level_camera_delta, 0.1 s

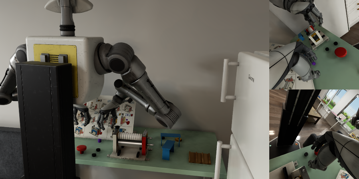R -146 532 1443, -2 100 -2, -90 -3 -43, 39, tips 14 23 134, 25 78 135, 7 78 136, -11 43 72. L -326 566 1591, 1 100 0, -98 1 19, 38, tips 14 -24 134, 26 -78 135, 7 -78 136, -11 -44 72. Base. Camera 707, 0 21 98, 100 -1 0

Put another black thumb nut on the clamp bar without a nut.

R471543494500494501499t500500500i500500500m501500500r500499500 L484509505500500500501t500501500r500500500 B500500500
